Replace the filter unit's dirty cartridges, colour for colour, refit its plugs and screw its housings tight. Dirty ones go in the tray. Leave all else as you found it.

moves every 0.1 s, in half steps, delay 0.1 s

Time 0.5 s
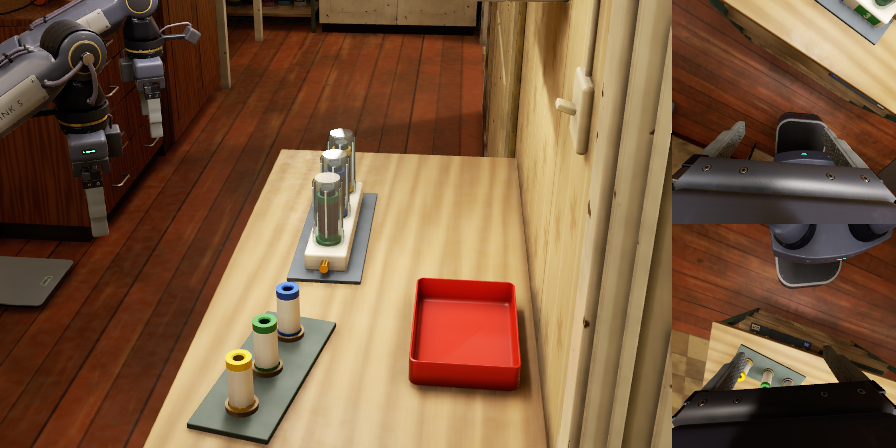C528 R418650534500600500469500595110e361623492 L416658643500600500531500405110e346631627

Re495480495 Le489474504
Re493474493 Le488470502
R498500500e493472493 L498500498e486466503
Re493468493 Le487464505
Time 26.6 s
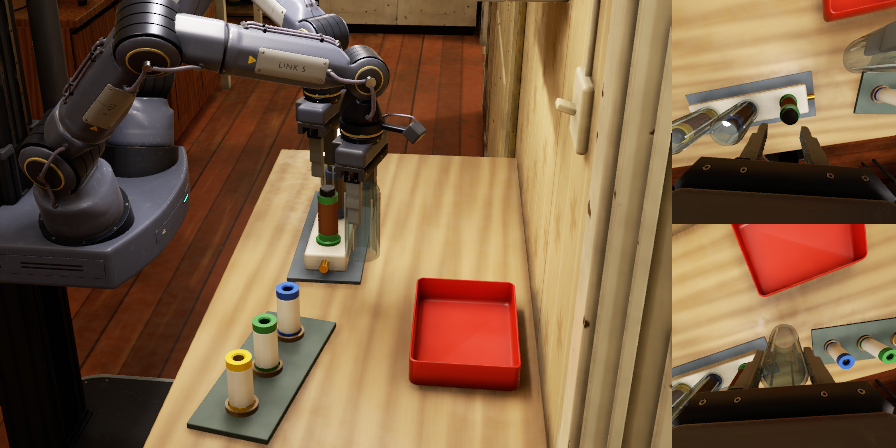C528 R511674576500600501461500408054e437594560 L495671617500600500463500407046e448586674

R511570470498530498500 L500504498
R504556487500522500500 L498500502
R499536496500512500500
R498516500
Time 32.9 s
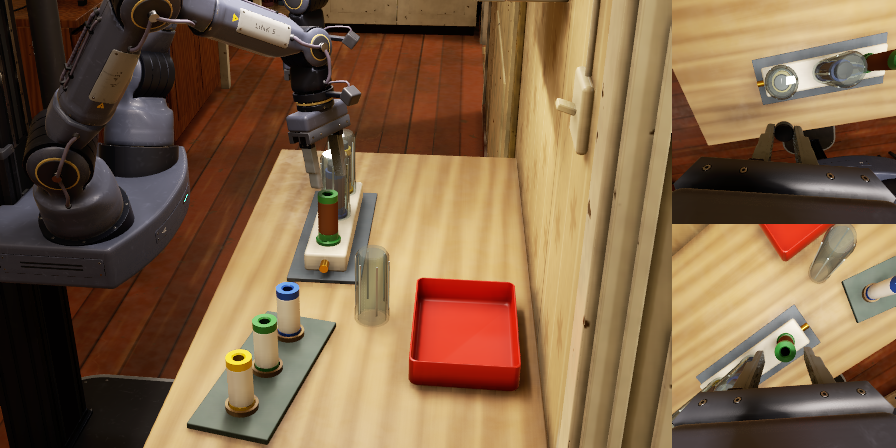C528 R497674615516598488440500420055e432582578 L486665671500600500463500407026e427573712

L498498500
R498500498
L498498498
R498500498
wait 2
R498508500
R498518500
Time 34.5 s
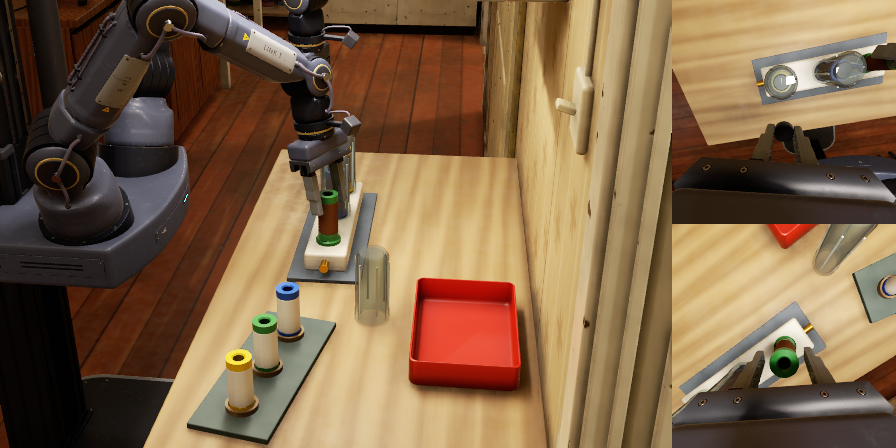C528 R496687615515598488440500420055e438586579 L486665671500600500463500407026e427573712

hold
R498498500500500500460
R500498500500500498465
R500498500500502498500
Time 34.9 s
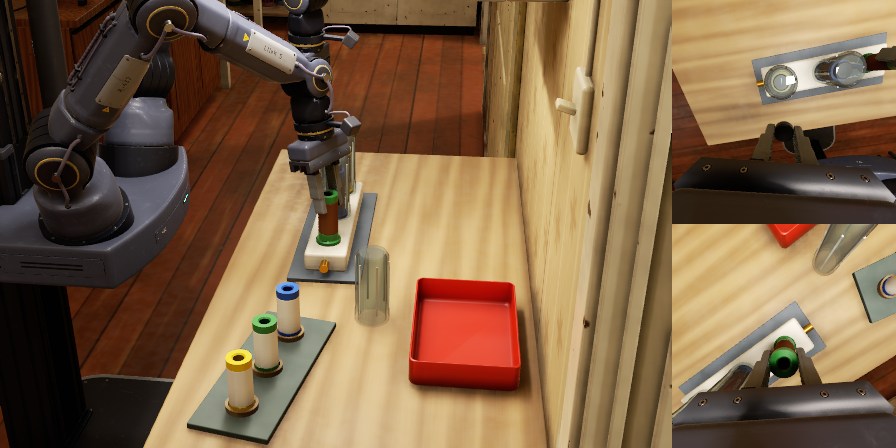C528 R496687615515598488440500420034e438586579 L486665671500600500463500407026e427573712

R500492500500514500500
R498488500500528500500
R498484498500546498500
R498484498500562498500
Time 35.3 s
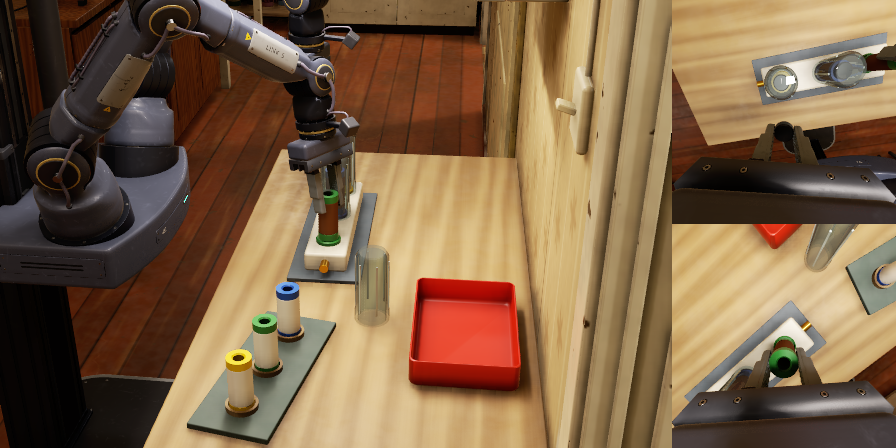C528 R496687615513598486429500429034e438586580 L486665671500600500463500407026e427573712

R498482500500568498500
R496482501498568498500
R496482501498568498500
R496482501500568500500
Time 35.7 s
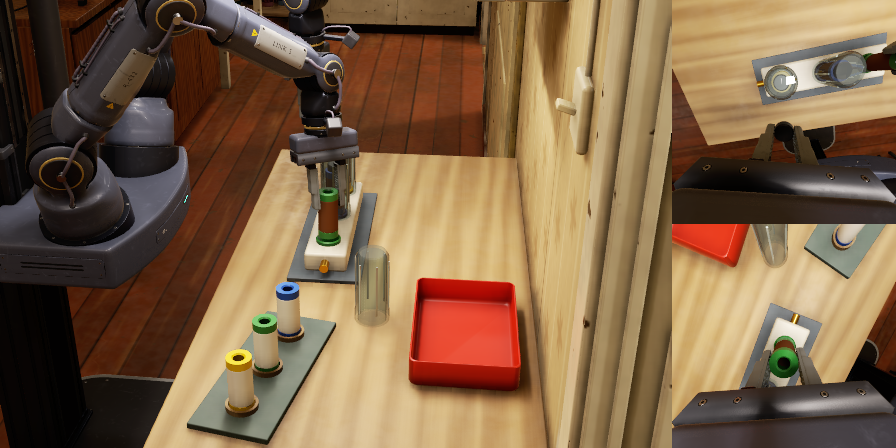C528 R496686614505598481404500471034e440586586 L486665671500600500463500407026e427573712

R496484501500568500500
R496484501500568498500
R496484501498568498500
R496484501500568500500
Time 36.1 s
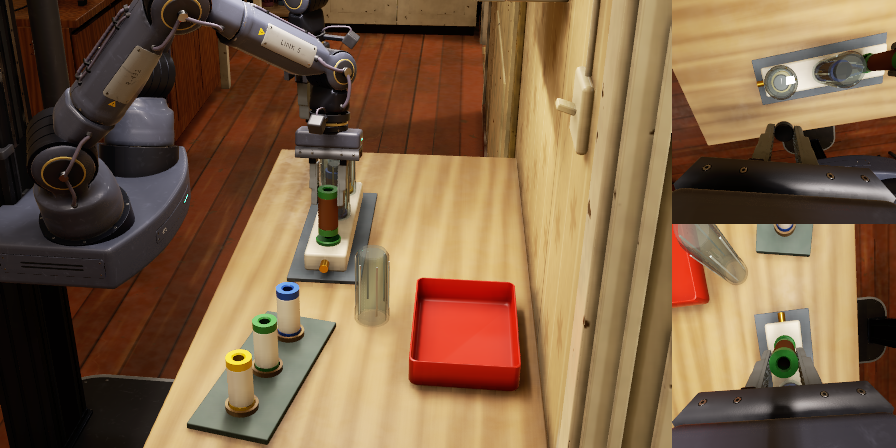C528 R496685614496598481402500521034e441586589 L486665671500600500463500407026e427573712

R496484501500566500500
R496484503500568500500
R496486503498568500500
R496488503500564500500
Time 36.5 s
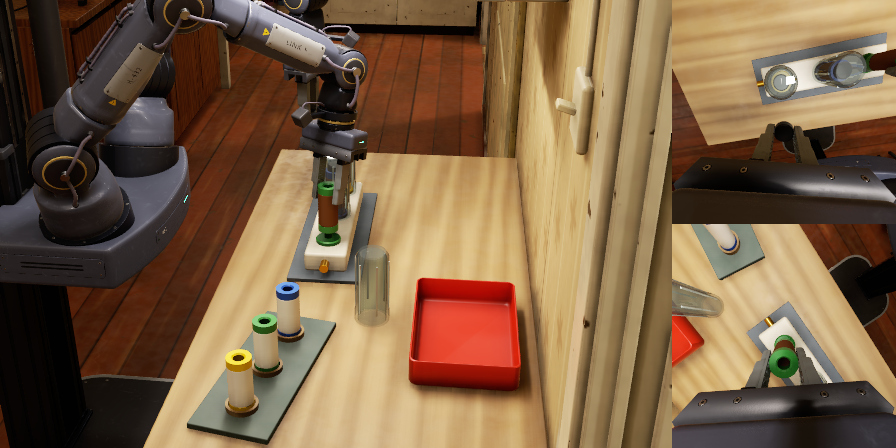C528 R496682615487598485424500565034e442587592 L486664671500600500463500407026e427573712

R496492499500554500500
R496490501500538500500
R496488501500522500500
R498488500
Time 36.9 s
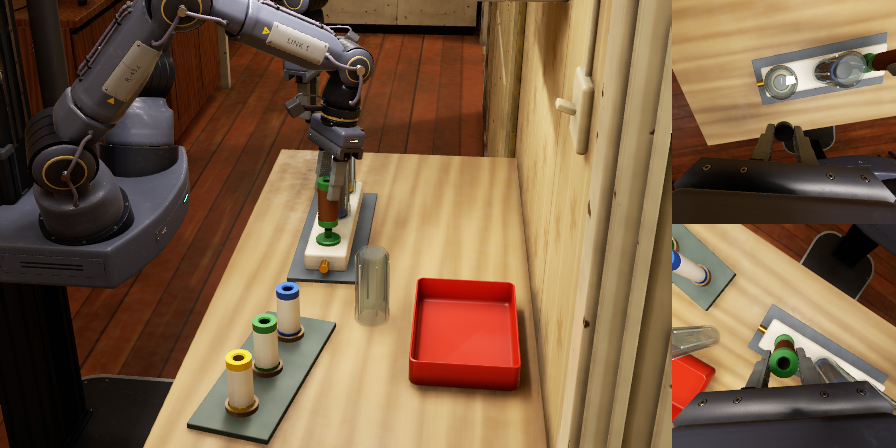C528 R495680615483598490451500587034e442586593 L486665671500600500463500407026e427573712

hold
hold
hold
R504500491500494500500
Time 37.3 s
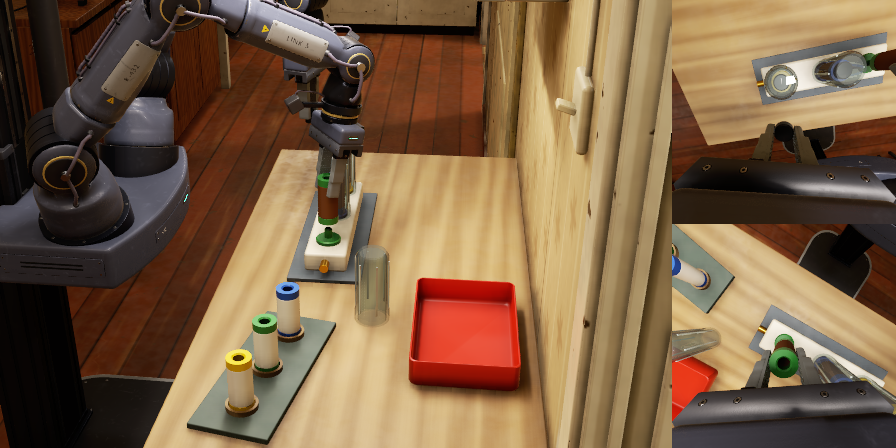C528 R495679615483598491453500588034e441586593 L486665671500600500463500407026e427573712

R515500481500488500500
R532498463500476500500
R547498446500464500500
R558500432500456500500
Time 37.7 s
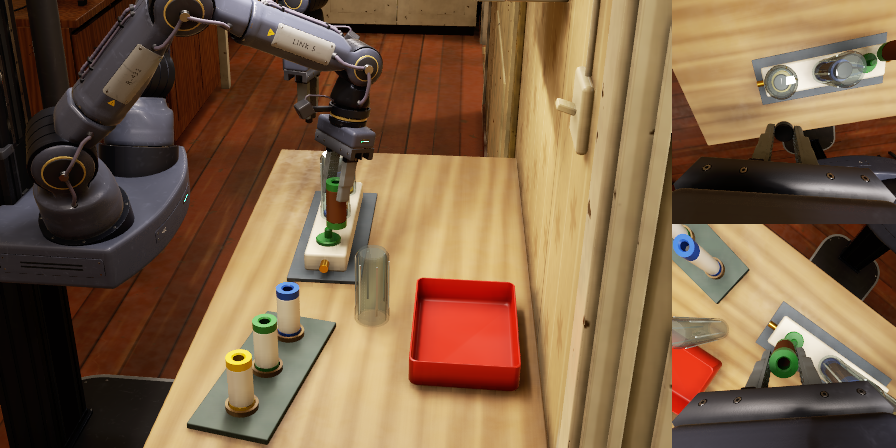C528 R500679610484598489442500581034e443588591 L486665671500600500463500407026e427573712

R567500422500452500500
R564500421500450498500
R564500419500448498500
R560498418500448498500
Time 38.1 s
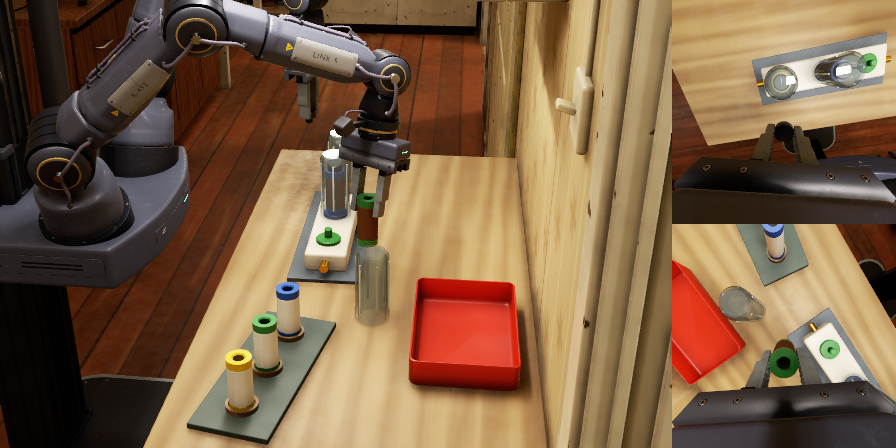C528 R514680593489598484417499555034e449594586 L486665671500600500463500407026e427573712

R557500416500448498500
R553500413500448498500
R548500412498448500500
R544498408500448500500
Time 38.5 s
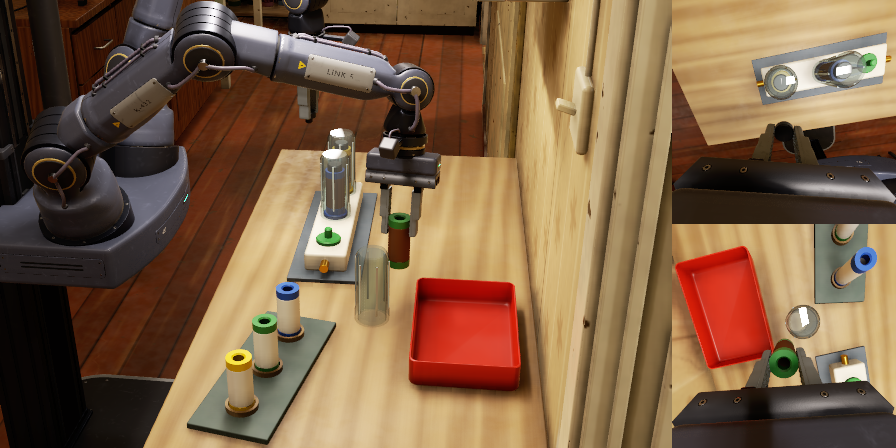C528 R526680575496598481402500520034e453601579 L486665671500600500463500407026e427573712

R538498409500448498500
R531500405500448498500
R527500403500450498500
R523504406500450498500
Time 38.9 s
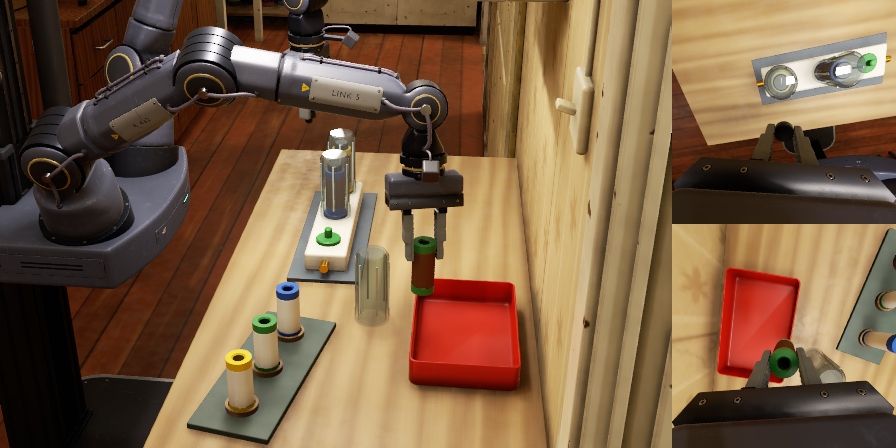C528 R534680555503598481401500483034e455608571 L486665671500600500463500407026e427573712

R520510413500448500500
R516516434498456500500
R510520455498466498500
R504514477500478498500
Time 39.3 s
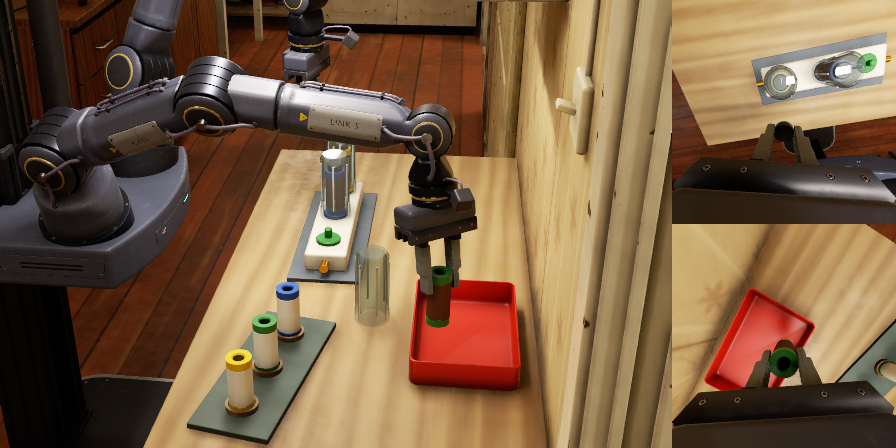C528 R539683538509598483413500451034e456617563 L486665671500600500463500407026e427573712

R500508492500488500500
hold
hold
hold
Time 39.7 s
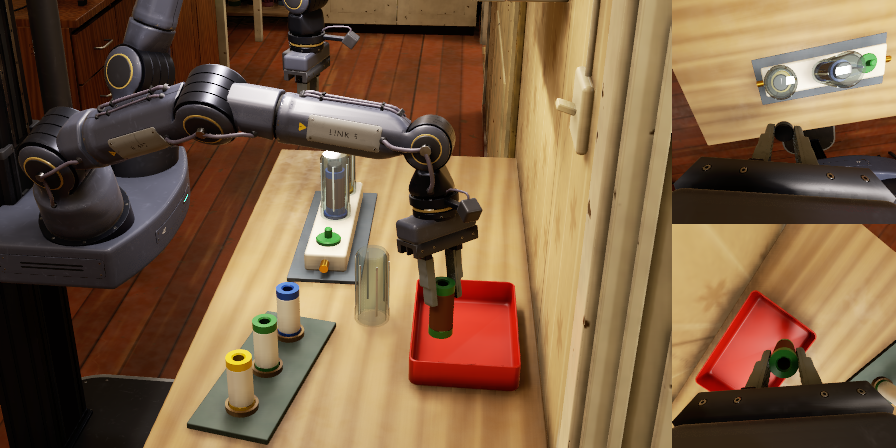C528 R539685536511598483417500444034e456619561 L486665671500600500463500407026e427573712

hold
hold
hold
R496498503
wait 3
R498508500
R498520500
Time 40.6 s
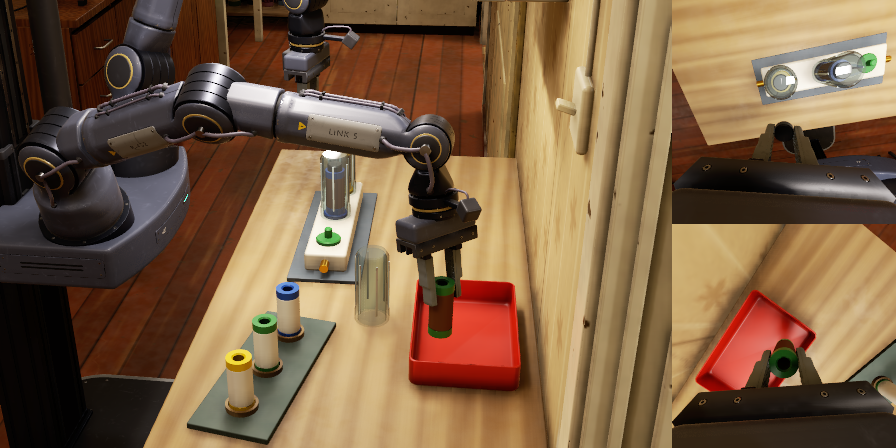C528 R539685536511598483417500444034e456619561 L486665671500600500463500407026e427573712

R496538501
R498550502
R498548502
R498536502
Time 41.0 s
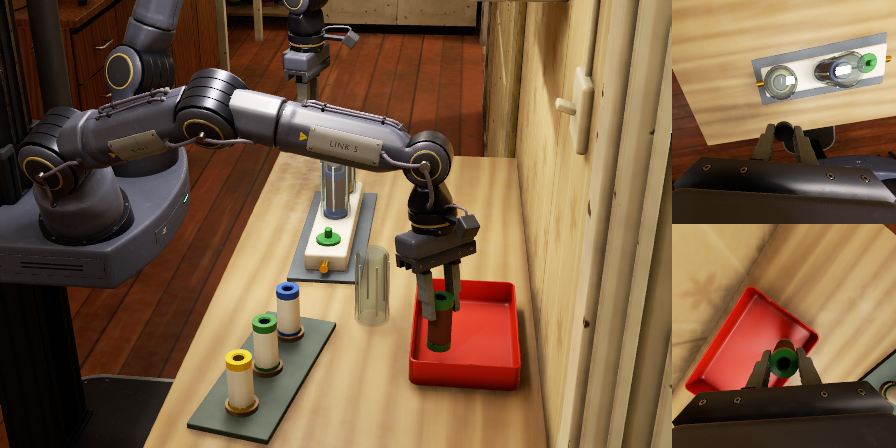C528 R539693536511598483417499444034e457621560 L486665671500600500463500407026e427573712

R496520501
R496510501500500500520
R498502500
hold
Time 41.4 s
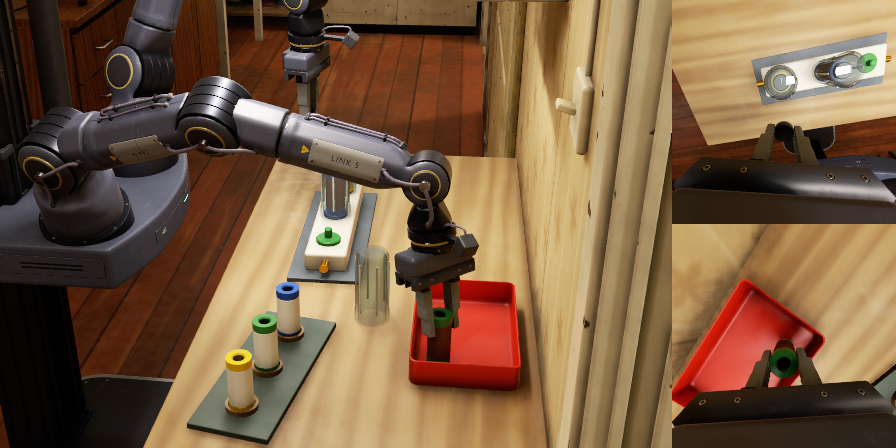C528 R539699536511598483417499444034e457623560 L486665671500600500463500407026e427573712

hold
hold
hold
R498496500
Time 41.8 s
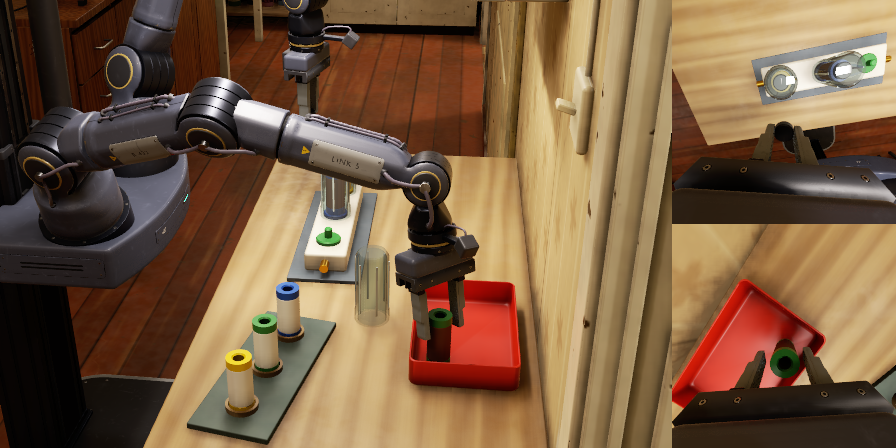C528 R539699536511598483417499444054e458623560 L486665671500600500463500407026e427573712

R498484500
R498470502
R498456502
R492452501502500500500
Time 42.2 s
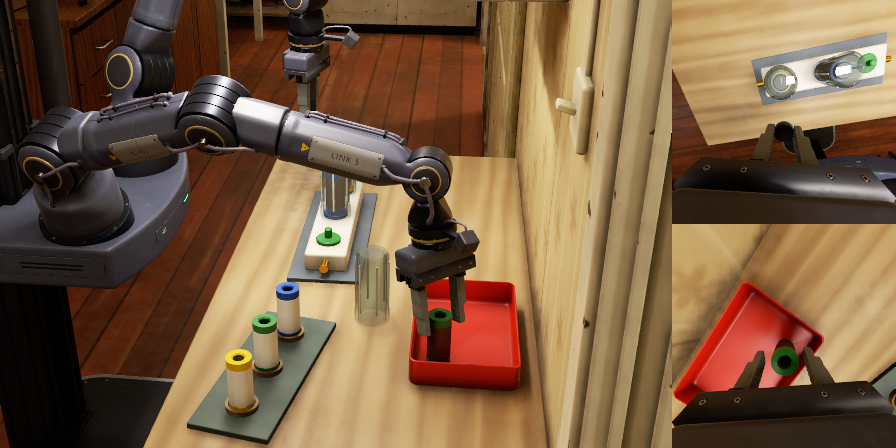C528 R539696536511598483417500444054e457622560 L486665671500600500463500407026e427573712

R471456499504500501500
R444462496505500503500
R415474494507502505500
R395484491509504506500
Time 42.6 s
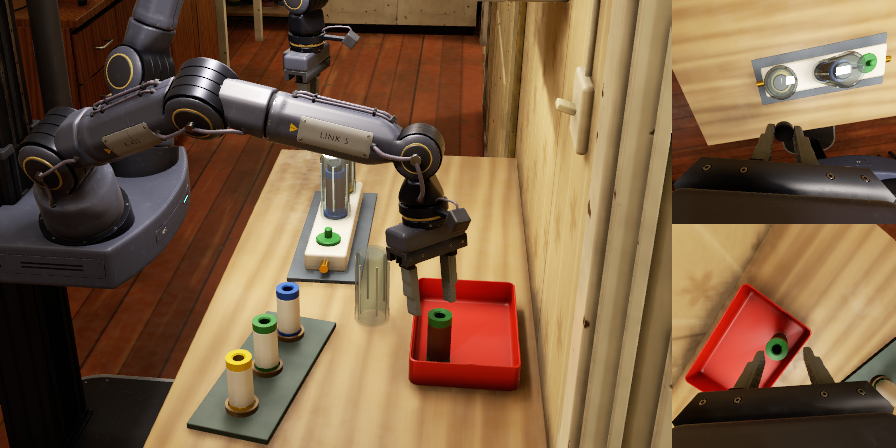C528 R534688536510598485417500444054e452614558 L486665671500600500463500407026e427573712

R386492491509504506500
R382494490507502507500
R382498492509502504500
R382500492509502504500
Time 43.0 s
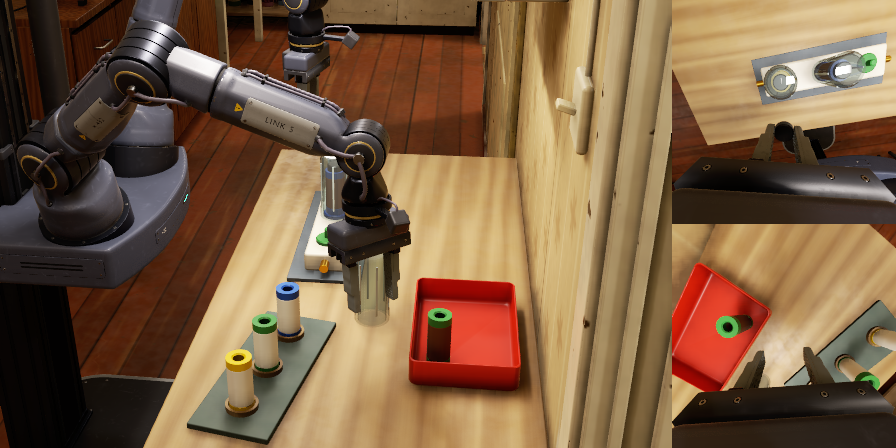C528 R511686534506599491416500446054e435599552 L486665671500600500463500407026e427573712

R386502491507502507500
R388500490507502507500
R403500492507502505500
R422500494507502503500
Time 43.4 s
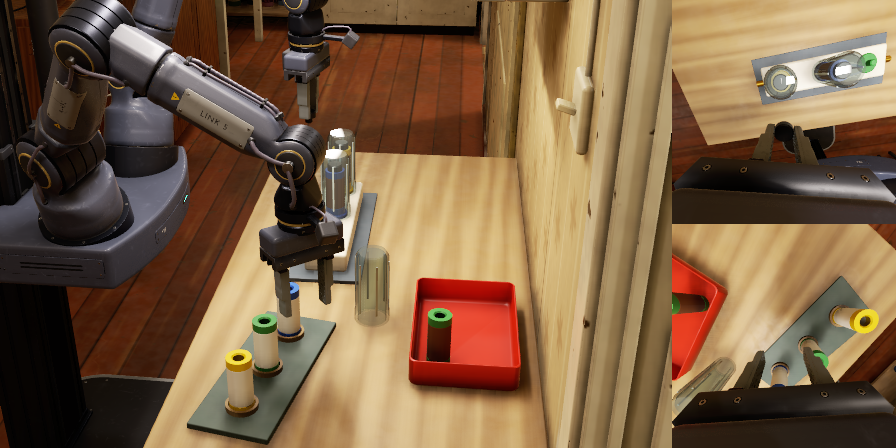C528 R487686532502600497415500448054e418589550 L486665671500600500463500407026e427573712

R451500499505502503500
R473500499
R490498500
hold
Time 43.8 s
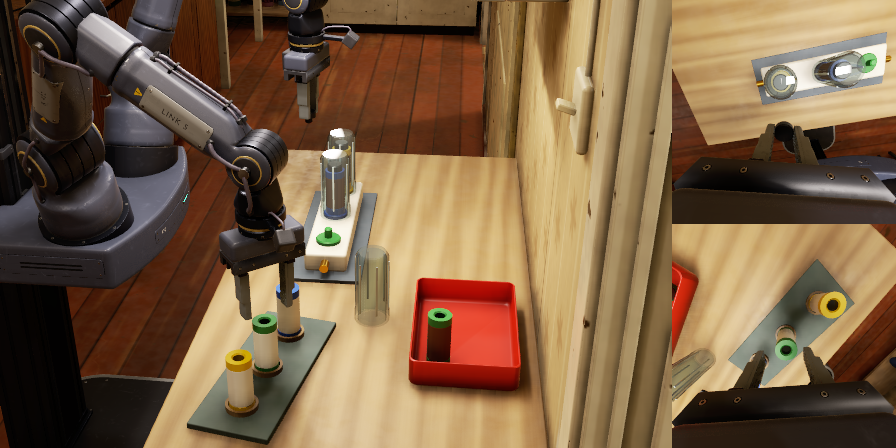C528 R475686531500600500414500449054e411586550 L486665671500600500463500407026e428573712

hold
hold
hold
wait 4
R498508502
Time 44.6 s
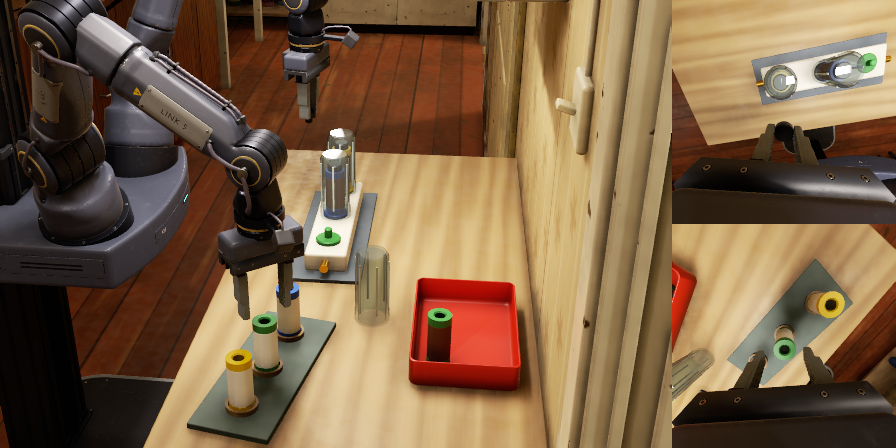C528 R475686531500600500414500449054e411586550 L486665671500600500463500407026e427573712

R496518503
R496534501
R496546501
R496548503
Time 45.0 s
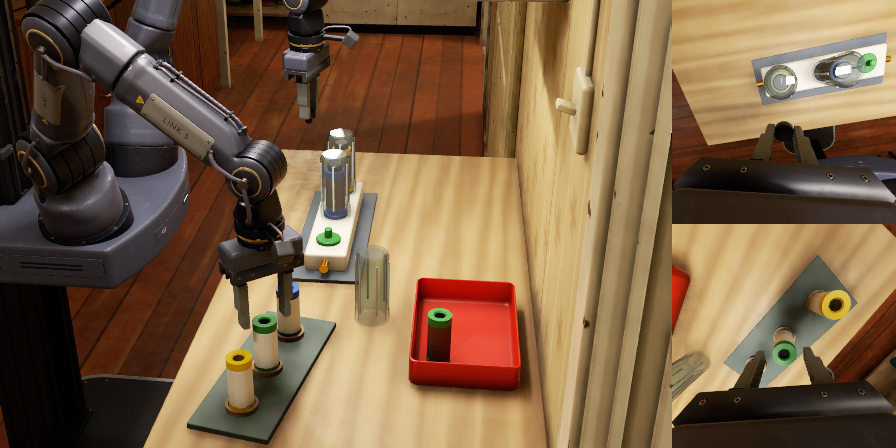C528 R474692531500600500414500449054e412587549 L486665671500600500463500407026e427573712

R498538502
R498524500
R498510500
hold
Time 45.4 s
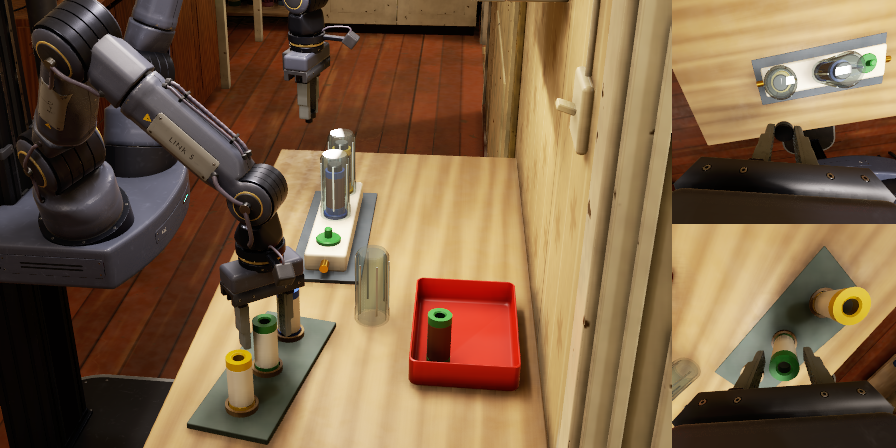C528 R474699531500600500414500449054e416590547 L486665671500600500463500407026e427573712

hold
R498498500500500500460
R498498500500500500460
R498498502500500500460
R498498502
R498498502500500500460
